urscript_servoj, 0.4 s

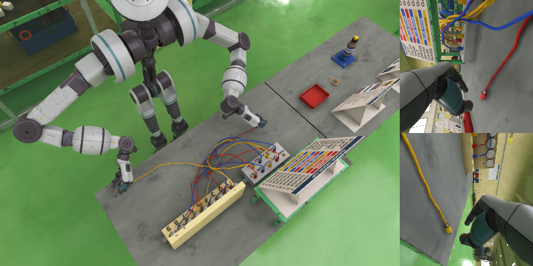R joints -3 76 -41 133 -20 -93 56, 354 -516 68, 1 -80 -60, 100 -4 7, 14, tips 21 34 154, 23 82 155, 9 54 93. L joints 18 51 -44 122 -21 -92 29, 524 391 68, 10 79 -61, -100 7 -6, 14, tips 21 -34 153, 23 -82 155, 9 -55 93. Torso joints 562. Base. Camera 1021 -468 1580, -38 30 -88, 62 78 0
servoj([-0.0508, 1.3266, -0.7161, 2.3237, -0.3446, -1.6193, 0.9721]) # right
rq_move(225) # right
set_thumb([0.021, 0.034, 0.154]) # right
set_index([0.023, 0.082, 0.155]) # right
set_middle([0.009, 0.054, 0.093]) # right
servoj([0.3228, 0.8849, -0.7607, 2.1273, -0.3684, -1.6009, 0.5074]) # left
rq_move(226) # left
set_thumb([0.021, -0.034, 0.153]) # left
set_index([0.023, -0.082, 0.155]) # left
set_middle([0.009, -0.055, 0.093]) # left
set_torso([0.562])
set_base([0.000, 0.000, 0.0000])

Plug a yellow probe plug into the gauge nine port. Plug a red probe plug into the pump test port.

servoj([-0.0629, 1.2451, -0.7501, 2.2294, -0.4218, -1.5731, 0.9774]) # right
rq_move(245) # right
set_thumb([0.021, 0.038, 0.154]) # right
set_index([0.023, 0.078, 0.155]) # right
set_middle([0.008, 0.054, 0.093]) # right
servoj([0.2880, 0.8550, -0.7843, 2.0403, -0.4257, -1.5272, 0.5589]) # left
rq_move(245) # left
set_thumb([0.022, -0.037, 0.153]) # left
set_index([0.023, -0.079, 0.155]) # left
set_middle([0.008, -0.055, 0.093]) # left
